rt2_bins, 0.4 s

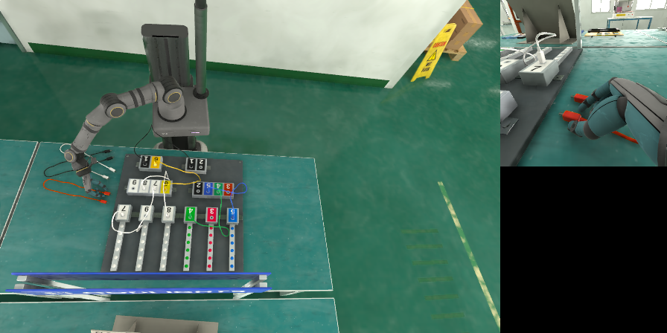R 442 -341 4, 23 69 -68, 95 -32 0, 11, tips 13 23 104, 12 57 105, 6 37 62. Base. Camera 1035 86 1366, -44 20 -88, 14 98 15

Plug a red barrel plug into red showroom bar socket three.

0 128 128 126 128 128 128 220 128 128 128 128 128 128 128 128 128 128 128 128
